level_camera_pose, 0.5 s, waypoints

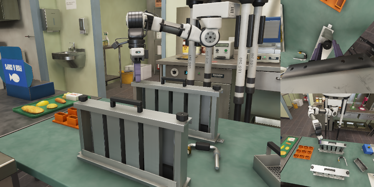R -16 191 913, 0 100 -3, -11 3 99, 34. Base. Camera 387, -1 27 96, 100 3 0
R496548478500600497489503599034 B500500500

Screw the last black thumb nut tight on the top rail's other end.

R496548478503600499407503537034
